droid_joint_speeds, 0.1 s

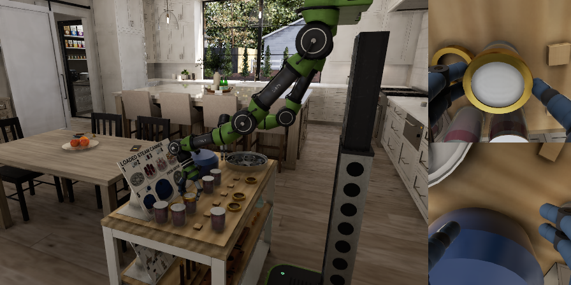R joints -7 15 73 -38 -76 -104, 580 -221 938, -1 1 -100, -46 89 2, 84, tips 0 -51 145, 12 50 147, -12 50 147. L joints 3 32 39 -10 -108 -16, 563 258 900, 3 -1 -100, -97 23 -3, 64, tips 0 40 145, 12 -41 147, -12 -41 147. Torso joints 828. Base. Camera 17 1293 1516, 36 -88 -29, -92 -38 0

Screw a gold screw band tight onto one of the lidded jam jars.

[0.00, 0.00, 0.00, 0.00, 0.00, 0.00, 0.33, 0.000, 0.000, 0.000, 0.000, 0.000, 0.000, 0.000, 0.000, 0.000, -0.18, -0.37, 0.61, -0.96, 0.57, -1.89, 0.61, 0.000, 0.000, 0.000, 0.000, 0.000, 0.000, 0.000, 0.000, 0.000, 0.000, 0.000, 0.000, 0.00]
